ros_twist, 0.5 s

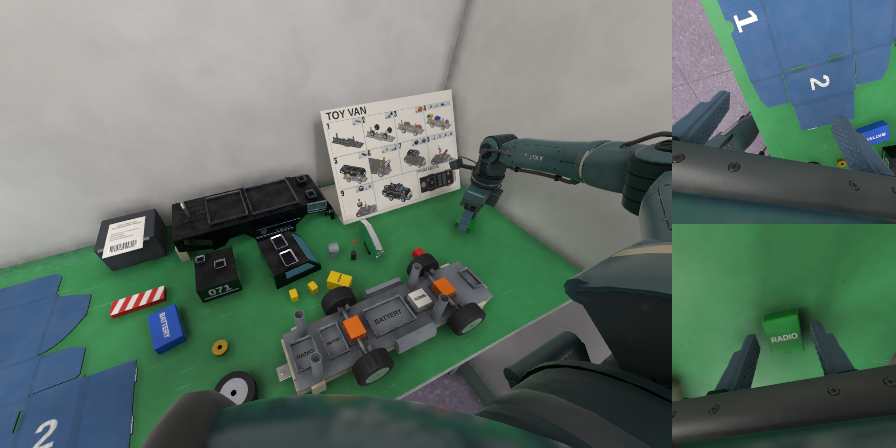R 449 -588 27, 0 0 -100, 41 -91 0, 56. L 298 377 198, -1 1 -100, 87 -49 -1, 110. Base. Head -25 43. Camera 105 -35 517, 67 -31 -68, -42 -91 0

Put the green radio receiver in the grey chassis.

right_twist: {linear: {x: 0.000, y: 0.000, z: -0.004}, angular: {x: 0.00, y: 0.00, z: 0.00}}
right_gripper: {position: 0.016}
left_twist: {linear: {x: 0.000, y: 0.000, z: 0.000}, angular: {x: 0.00, y: 0.00, z: 0.00}}
left_gripper: {position: 0.110}
cmd_vel: {linear: {x: 0.000, y: 0.000}, angular: {z: 0.000}}
head: {pan: 0.00, tilt: 0.00}
